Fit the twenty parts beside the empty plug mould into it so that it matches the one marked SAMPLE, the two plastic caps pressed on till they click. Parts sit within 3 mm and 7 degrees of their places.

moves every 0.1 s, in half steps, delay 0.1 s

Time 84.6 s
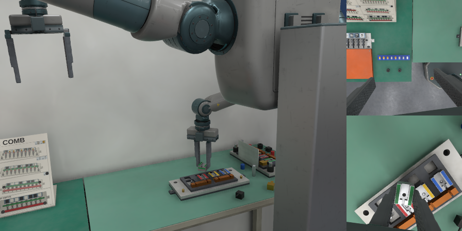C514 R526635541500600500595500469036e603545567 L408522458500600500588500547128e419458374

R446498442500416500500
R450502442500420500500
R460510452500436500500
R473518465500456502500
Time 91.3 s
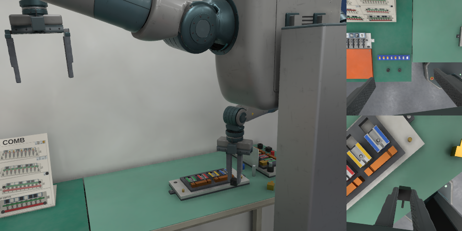C514 R554635511499600500590500456025e623557560 L408521458500600500588500547128e419457374

R406482594500434500500
R406496596502434500500
R408504595502436502500
R417516585500438502500
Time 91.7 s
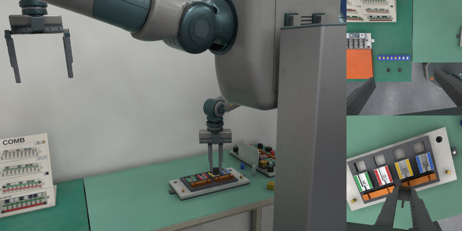C514 R535632530501600500600499500025e606543569 L408522458500600500588500547128e419458374

R429526573500442502500
R452536550502456502500
R473538527502474502500
R492528510502488502500
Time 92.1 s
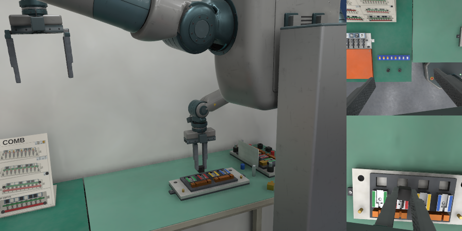C514 R524636541500600499596500529025e599539570 L408522458500600500588500547128e419458374

hold
hold
hold
hold
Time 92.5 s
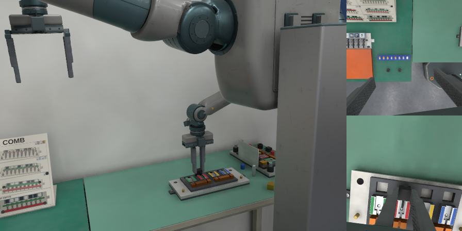C514 R523640542500600500594500534025e598541569 L408521458500600500588500547128e419458374

R502500498
R504504498
R504506498
R504510498
R502510500
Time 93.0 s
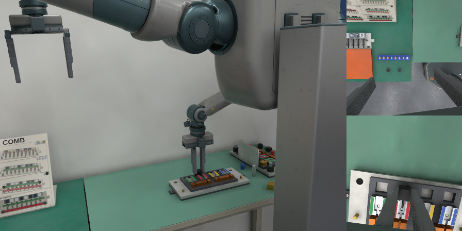C514 R523641542500600500594500534025e598542569 L408522458500600500588500547128e419458374

R502512500
R502512500
hold
R504504498
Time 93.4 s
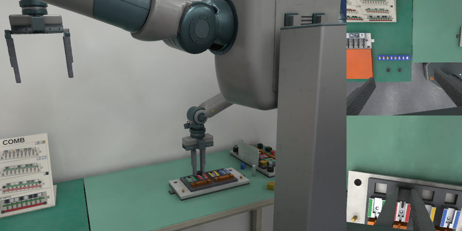C514 R523643542500600500594500534025e597543568 L408522458500600500588500547128e419458374

hold
hold
R504500498500500500510
R502500498500500500507
R502500500
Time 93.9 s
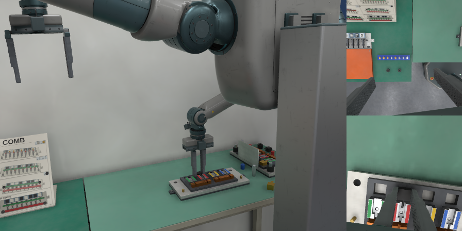C514 R523644542500600500594500534035e597543568 L408522458500600500588500547128e419458374

hold
R502492500
R504468500
R510442502
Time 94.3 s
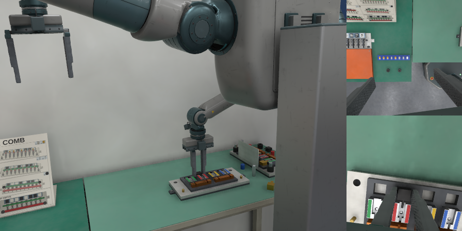C514 R523642542500600500594500534032e598542568 L408522458500600500588500547128e419458374

R528416511
R551406522
R583414537
R606432548498500498514
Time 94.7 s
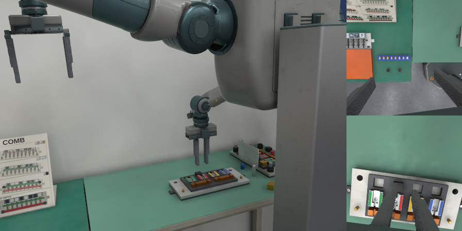C514 R528629545499600500594501534032e603536572 L408522458501600500588500547128e419458374

R624454557
R632472559
R636486561500498500500
R636494561e632456495
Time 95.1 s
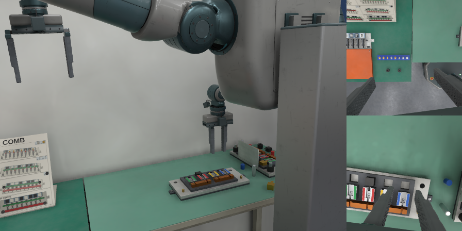C514 R552621556500600500594500534046e630525577 L408521458500600500588500547128e419458374

R636496561e627456487
R634498561
R636498561
R636498561
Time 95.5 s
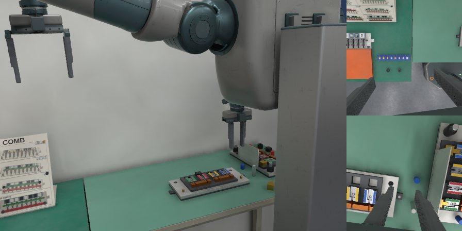C514 R576621567499600500594501535046e653518573 L408522458500600500588500547128e419458374

R636498561
R636500561500500498500
R636500561
R634502561
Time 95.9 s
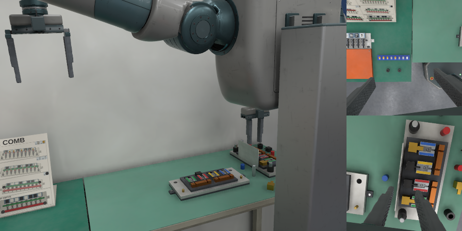C514 R597621576500600500594500535046e668513567 L408521458500600500588500547128e419458374

R634510561e574472455
R630522561e560478460
R626540557e541490470
R614560552
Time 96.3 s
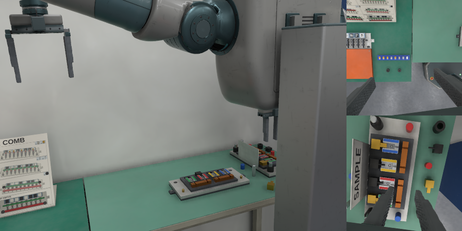C514 R620624587500600499594500535046e682508559 L408521458500600500588500547128e419458374

R591580540
R563590528
R533580515
R516562507502498500500
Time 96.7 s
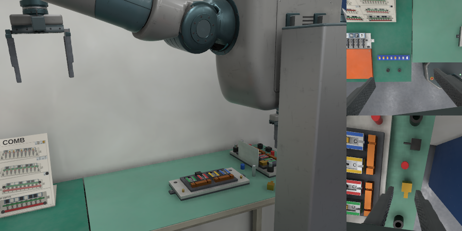C514 R635638594500600499594500535046e684511556 L408521458500600500588500547128e419458374

R506534500
hold
hold
hold
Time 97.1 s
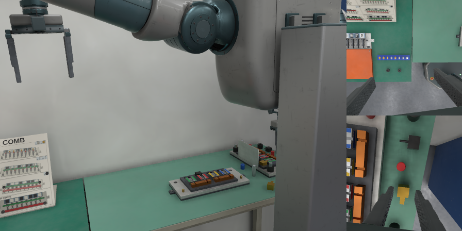C514 R636644594500600500593500536046e682515557 L408521458500600500588500547128e419458374

hold
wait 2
R498500498
hold
hold
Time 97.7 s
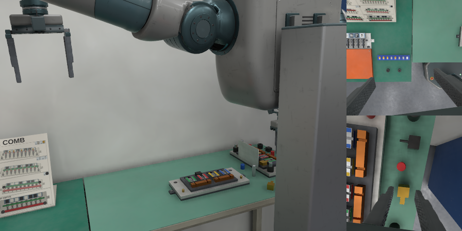C514 R636644594500600500593500536046e682515557 L408521458500600500588500547128e419458374

hold
R500508496500496500500
R500520496500494500500
R500524496500494500500
R500520498
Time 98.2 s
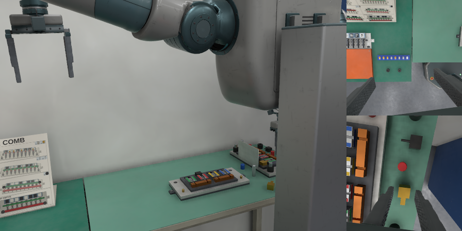C514 R635646594500600500593500537046e681516558 L408521458500600500588500547128e419458374

hold
R500504498500500500460
R502500498500500500460
R502500498500500500465
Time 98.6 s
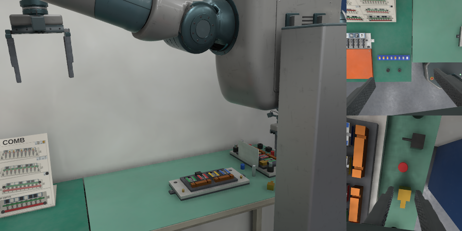C514 R635649594500600500592500538025e680518558 L408521458500600500588500547128e419458374

hold
R500494498
R500472498
R496442496
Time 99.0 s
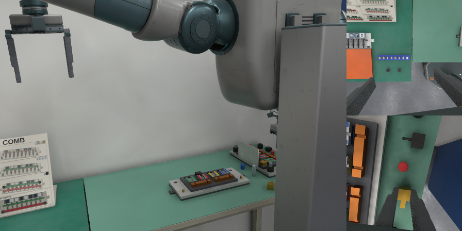C514 R635648594500600499592500539025e680518558 L408521458500600500588500547128e419458374

R484408491
R469384483
R441380470500502500500e520450495
R418392457
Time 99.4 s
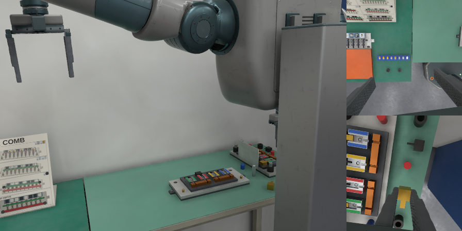C514 R632632592500600500592500538025e685511556 L408521458500600500588500547128e419458374

R396416446
R380442439498502500500
R372466435
R368482433e420522553
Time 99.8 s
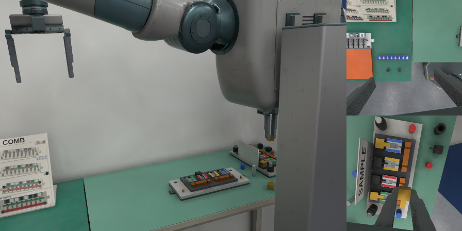C514 R613619583500600500593500537025e683507558 L408521458500600500588500547128e419458374

R367492431500502500500e402526558
R367494431
R365496431500502502500
R365500431
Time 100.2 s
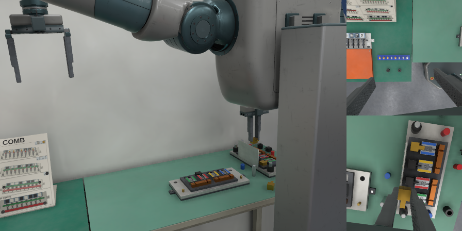C514 R587617570501600500593499536025e663513570 L408521458500600500588500547128e419458374

R367506431498502502500
R369516431e363544533
R374534435500502502500
R382552439
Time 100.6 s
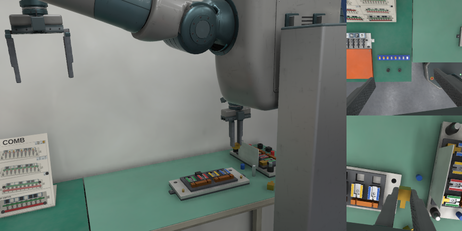C514 R566619560501600499594500535025e646519575 L408521458500600500588500547128e419458374

R406574448500502502500
R431588461
R463586477
R484570489
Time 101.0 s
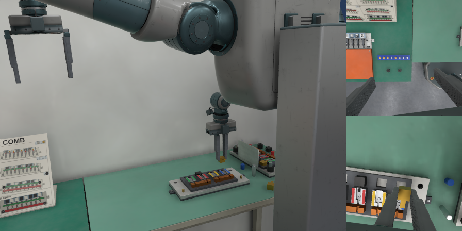C514 R549635552501600499594500534025e623533574 L408522458500600500588500547128e419458374

R498542498
hold
hold
hold
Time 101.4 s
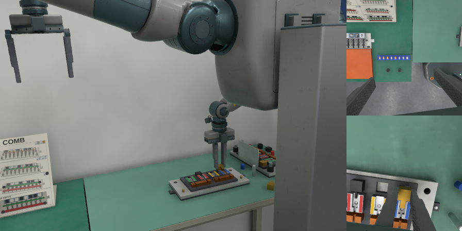C514 R548640551500600499594500534025e622536573 L408521458500600500588500547128e419458374

hold
R504500500
R504502500
R506506500
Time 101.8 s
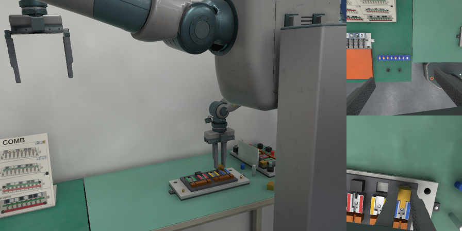C514 R548640551500600499594500534025e622536573 L408522458500600500588500547128e419458374

R504510498
R504512498
R502512498
R502512500
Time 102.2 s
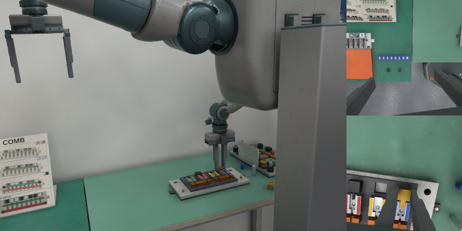C514 R548642551500600499594500534025e622537572 L408522458500600500588500547128e419458374

hold
hold
hold
R502500500500500498510
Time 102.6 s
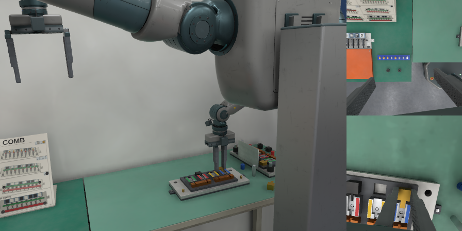C514 R548644551500600499594500534025e622538572 L408522458500600500588500547128e419458374

R502500500500500498507
hold
hold
R504490498
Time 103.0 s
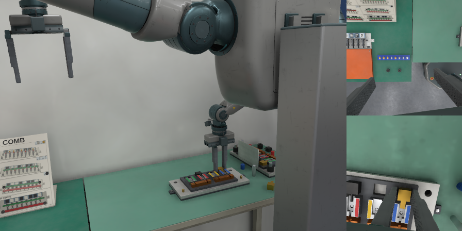C514 R548644552501600499594499534032e621538572 L408522458500600500588500547128e419458374

R504464500500502502500
R510436506500510502500
R527410523502524500500
R552404542500536500500
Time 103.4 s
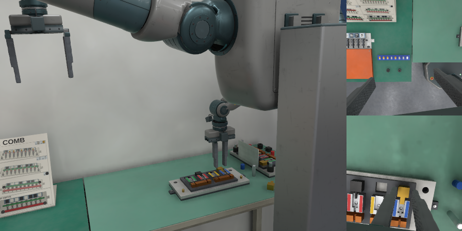C514 R550635553500600500596500528032e625534574 L408522458500600500588500547128e419458374

R578416565500544500500
R599436582500550500514e608438502
R610458594500554500500e612448490
R616476599500556500500
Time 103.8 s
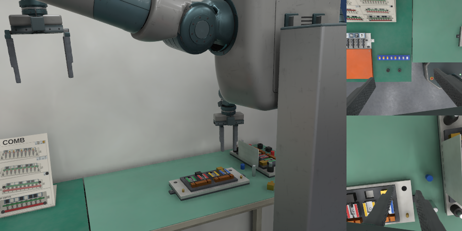C514 R563623564500600500600500504046e638526575 L408521458500600500588500547128e419458374

R616488601500556500500
R618494601500556498500
R616496601500558500500
R618498601500558500500
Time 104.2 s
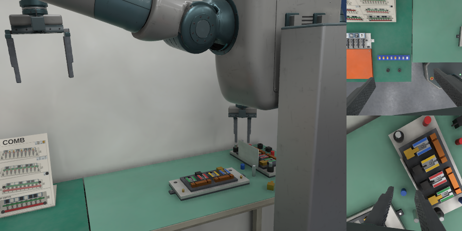C514 R585621584500600500594500466046e661518569 L408521458500600500588500547128e419458374

R618498601502558500500
R618502601502558500500e551480478
R616508601502556498500e539484481
R614518600502556500500e525494487
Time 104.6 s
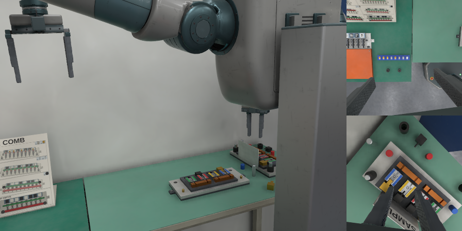C514 R603621599500600500579500439046e670515565 L408521458500600500588500547128e419458374

R610536596502554500500
R601558586502552500500
R579582567502550498500
R556592546502544498500
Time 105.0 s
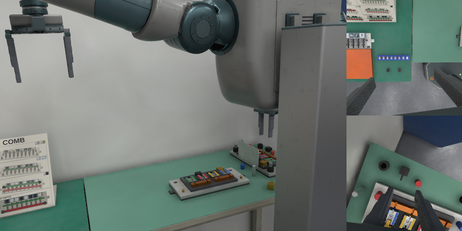C514 R624631617500600499551499414046e672518563 L408521458500600500588500547128e419458374

R531586525502530498500
R514564511502518500500
R502536502
hold
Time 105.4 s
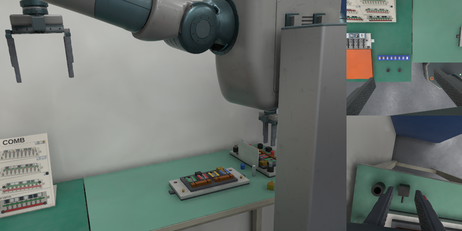C514 R628643620500600499538499408046e667525564 L408521458500600500588500547128e419458374

hold
hold
hold
hold
R498512498
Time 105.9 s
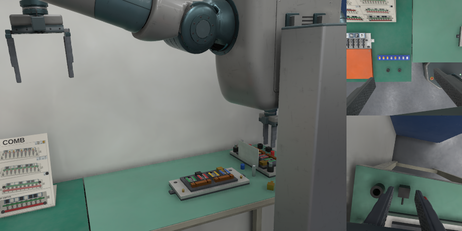C514 R628644621500600500538500408046e667526564 L408521458500600500588500547128e419458374

R496524496500502500500
R496528496
R500522498
R500512500
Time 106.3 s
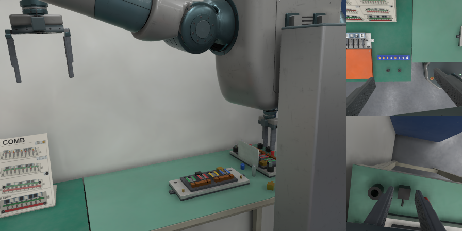C514 R627648620500600500537500407046e664528564 L408521458500600500588500547128e419458374

R500504500502500500460
R500500498502500500460
R502498498500500500468
R502498498500500500500
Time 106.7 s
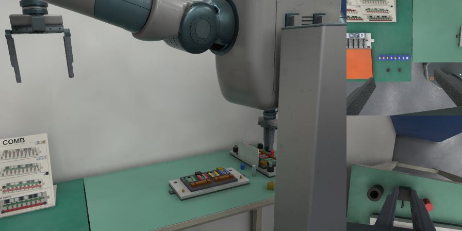C514 R627649620500600500537500407025e664529564 L408521458500600500588500547128e419458374

R502494498
R500474498500498500500
R498446496500494500500
R488410488500482500500
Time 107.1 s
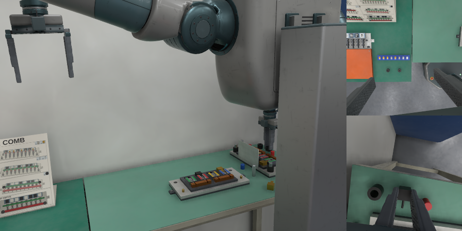C514 R627647620501600500538500407025e665528564 L408521458500600500588500547128e419458374

R477386477500472500500
R455382460500464500500
R436392444498460500500e522446503
R415414429498456500500e506458508
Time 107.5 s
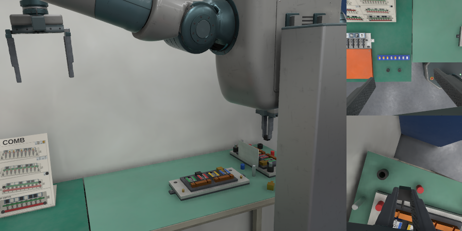C514 R620626615501600501555501417025e673516563 L408521458500600500588500547128e419458374

R403438418498454500500
R393462410498454500500
R390478406498454500500
R388490404498452500500
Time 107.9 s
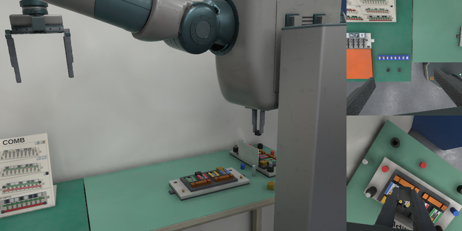C514 R602618600501600501576500435025e670514566 L408521458500600500588500547128e419458374

R390496406498452500500
R390498406500452500500
R390498406500452502500e419520531
R388498406500452502500e411522531
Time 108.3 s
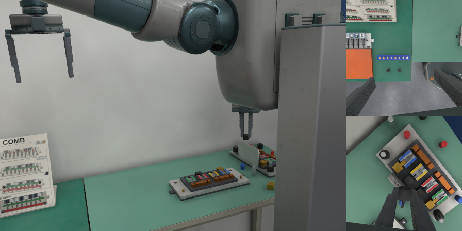C514 R582618584501600501592500460025e659517571 L408521458500600500588500547128e419458374

R390498406498452500500e403522530
R390500406498452500500e393524528
R390500406498452500500
R390508406500454502500
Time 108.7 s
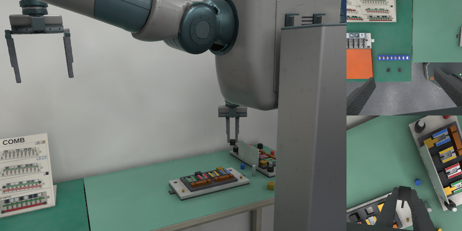C514 R562618568501600500599499489025e641521576 L408522458500600500588500547128e419458374

R391518408500454502500
R397536412500456502500
R405554418500458500500
R427576433500460500500
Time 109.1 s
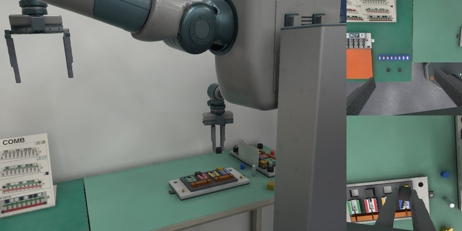C514 R545622554500600501599500513025e625527577 L408522458500600500588500547128e419458374

R448588454500464502500
R473582473500474502500
R488566490500484502500
R500538496
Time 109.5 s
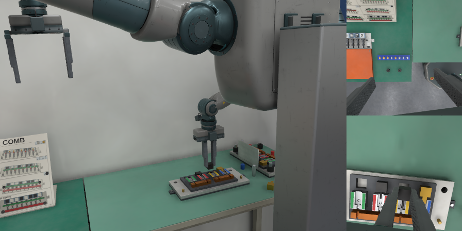C514 R536637547501600500595499532025e610536573 L408522458500600500588500547128e419458374

R502516500
hold
hold
hold
